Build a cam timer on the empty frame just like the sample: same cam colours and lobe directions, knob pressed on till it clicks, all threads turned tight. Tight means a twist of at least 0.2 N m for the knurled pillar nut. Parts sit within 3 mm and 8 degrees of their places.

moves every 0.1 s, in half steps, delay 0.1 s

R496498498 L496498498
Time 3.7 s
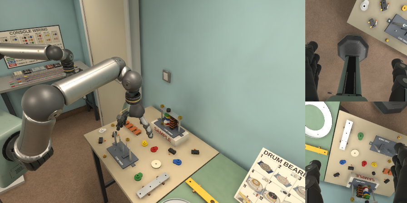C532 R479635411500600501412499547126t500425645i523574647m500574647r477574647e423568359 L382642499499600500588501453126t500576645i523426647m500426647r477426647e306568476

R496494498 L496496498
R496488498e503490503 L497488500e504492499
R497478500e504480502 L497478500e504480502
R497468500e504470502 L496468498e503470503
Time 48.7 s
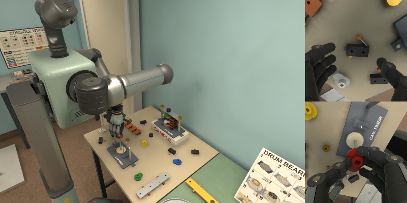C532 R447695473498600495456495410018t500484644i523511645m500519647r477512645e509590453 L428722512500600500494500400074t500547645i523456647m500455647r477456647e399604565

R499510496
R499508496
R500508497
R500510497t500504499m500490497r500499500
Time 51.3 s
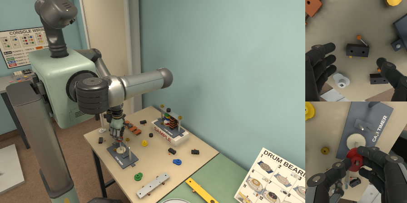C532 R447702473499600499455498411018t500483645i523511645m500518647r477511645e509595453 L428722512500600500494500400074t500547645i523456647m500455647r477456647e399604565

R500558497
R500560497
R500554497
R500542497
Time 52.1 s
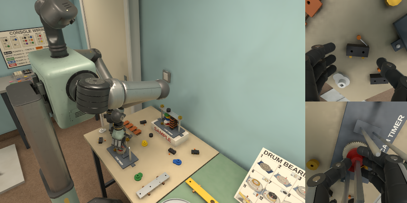C532 R447721473500600499455499411018t500483645i523511645m500518647r477511645e506609452 L428722512500600500494500400074t500547645i523456647m500455647r477456647e399604565

hold
R499498499m500492498 L502522496t500498500i500502500m500502500r500502500
R499496499t500501500m500497499 L502544496500502500500t500495500i500505500m500505500r500505500
R500494497t500499500m500501500 L500542494t500492500i500509500m500509500r500509500
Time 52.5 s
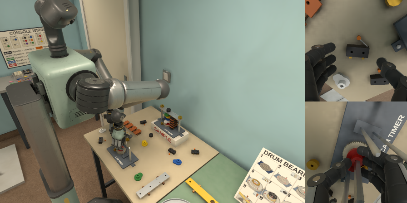C532 R447721473500600499455499411018t500483645i523511645m500519647r477511645e506608452 L428725512500600500493500400072t500546645i523456647m500456647r477456647e400608564

R500494497i500501500r500501500 L500528497t500489500i500511500m500511500r500511500
R500492497t500499500i500502500m500501500r500502500 L500512497t500488500i500512500m500512500r500512500
R499486499t500499500 Lt500489500i500505500m500505500r500505500
R499478499t500497500i500504500m500503500r500504500 Lt500495500i500505500m500505500r500505500
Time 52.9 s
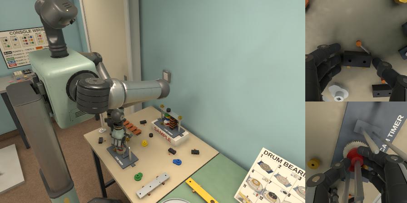C532 R447720473500600499455499411021t500482645i523511645m500520647r477512645e506608452 L429730512500600500493500400053t500537645i523467647m500466647r477467647e400610563

R500472497t500493500i500509501m500506500r500509501e504476504 L499498499t500499500i500501500m500501500r500501500
R500470497i500510501m500505500r500510501 Lt500498499i500502499m500503499r500502499
R499472499i500508501m500502499r500508501 Lt500494498i500503499m500505499r500503499
R499484496i500505501 Lt500492498i500504499r500504499
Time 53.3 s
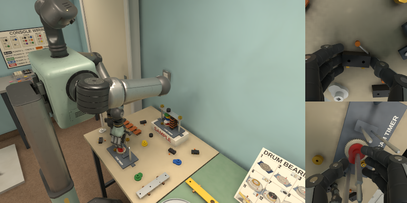C532 R447714473500600499455499411031t500476645i523520646m500525647r477520646e507603453 L429730512500600500493500400046t500533645i523471646m500469647r477471646e400610563

Rm500499500
Rt500499500 Lt500492499i500503500m500507499r500503500
Rr500501500 Lm500509499
R499498499 Li500502500r500502500
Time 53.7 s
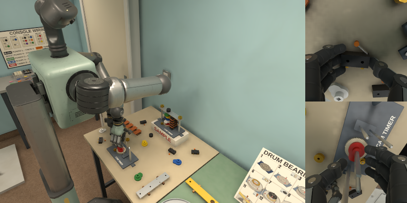C532 R447713473500600499455499411032t500474645i523523647m500524647r477523646e507602453 L429730512500600500493500400045t500530644i523475646m500468647r477474646e400610563

Li500502500m500511498r500503500
R499494499t500498500i500502500m500501500r500502501 L500494497t500495499i500501500m500508499r500502500
R500474497t500495500i500506500m500505500r500505501 L500474497500492500500t500496499i500499500m500507499r500501500
R500448497t500492500i500509500m500508500r500509500 L500452494500482500500t500497499r500499500
R499422499t500489500i500511500m500511500r500511500 L502442493500472500500t500498500m500506499
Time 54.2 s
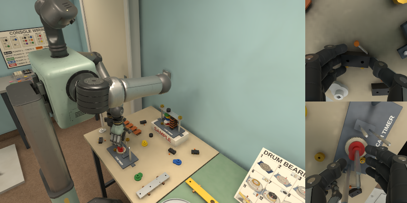C532 R447709473500600499455499411037t500472645i523527647m500527647r477526647e508599453 L429727512500600500497500400045t500530645i523476646m500468647r477475646e399607564

R506410495t500488500i500511500m500511500r500512500 L503440492500466500500
R539438480500504500500t500488500i500512500m500512500r500512500 L503444486500464500500t500496500m500508499
R575470469500508500500t500487500i500512500m500512500r500512500 L506448483501462501500t500495499r500501500
R595486462500510500500t500487500i500512500m500512500r500512500e566468412 L511454482501462501500
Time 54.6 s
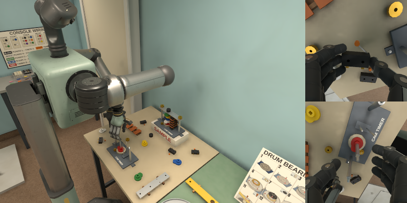C532 R453694471500600499453499412063t500460645i523540647m500540647r477540647e516588445 L429714510500600500523500403045t500531645i523475646m500469647r477474646e399602565

R599490458500512500500 L512458481500464500500m500506499
R595490459500514500500 L509460478500464500500t500496499
R594488460500514500500 L508462476500462500500
R592488461500514500500 L510466475500462500500r500499500e530484491
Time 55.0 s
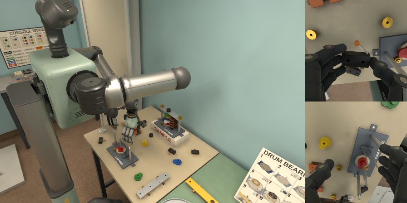C532 R475692463500600499445499416082t500449645i523549647m500549647r477550647e528582423 L432705506500600500549500413045t500531645i523475646m500469647r477475646e403599564

R594490463500516500500 L511468474500462500500
R596490463500516500500e520478398 L513470472500464500500
R595490462501516499500e511480406 L514472471500464500500
R595490462501514499500e505484411 L513476469500462500500e538488482
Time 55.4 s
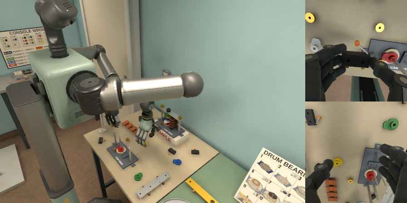C532 R497689455499600500436499423083t500449645i523550647m500550647r477550647e532578400 L435699501500600500572500430045t500531645i523475646m500469647r477474646e410597562

R594490463500512500500e501492418 L513478469500462500500e546474476
R589488467500512500500e498510423 L514480468500464500500m500507498r500501500e548472475
R581490469500510497500e496514436 L514482468500464500500e541482476
R562496473500508497500e495506462 L516484467500462500500m500507499e544476474
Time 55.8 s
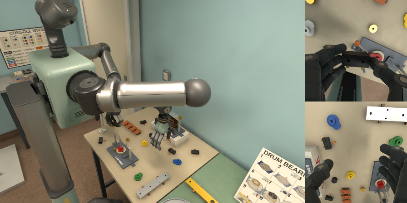C532 R517687447499600500429500430083t500449645i523550647m500550647r477550647e532579382 L438694494500600501588501453045t500531645i523475646m500469647r477474646e420592556

R540500485 L516486467500462500500t500495499e544476471
R519502494500502500500 L513488467500462500500e536488475
R503500497 L513488467499464499500e528498477
L514490465499464499500e537478469
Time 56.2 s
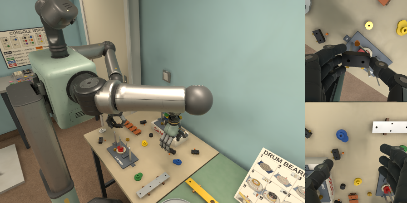C532 R526688443499600500427500432083t500449645i523550647m500550647r477550647e531579379 L442691487499600501598501480045t500531645i523475646m500469647r477474646e428589550

L516494464500464500500e541476465
L517494463500462500500e533496467
L519496461499462501500e525508471
L517498463499462501500e524512470
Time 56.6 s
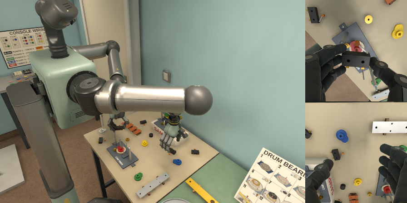C532 R525688443500600500427500432083t500449645i523550647m500550647r477550647e531578379 L446690479499600501600501508045t500531645i523475646m500469647r477474646e436587542

L517500460499462499500e530496464
L519502458499464499500e533488456
L520504454500464500500e533496453
L520510454500464500500
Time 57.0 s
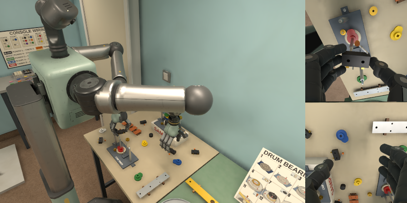C532 R525688443500600500427500432083t500449645i523550647m500550647r477550647e531579379 L451691470499600500593501536045t500531645i523475646m500469647r477474646e443586533

L522516453499464499500
L519524461499468499500
L511530474500476500500
L503520486500486500500
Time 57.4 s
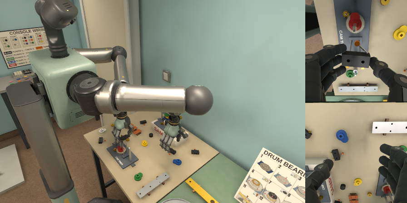C532 R525688443500600500427500432083t500449645i523550647m500550647r477550647e531578379 L456695460499600500581501558045t500531645i523475646m500469647r477474646e448593525

L499506496
hold
hold
hold
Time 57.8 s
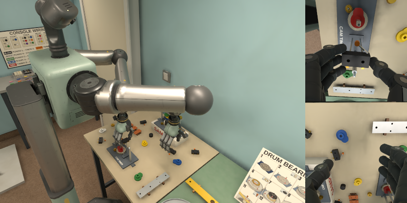C532 R525688443500600500427500432083t500449645i523550647m500550647r477550647e531578379 L456697459499600500579501561045t500531645i523475646m500469647r477474646e448593525

hold
R496498501 L496498501
hold
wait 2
L496500501
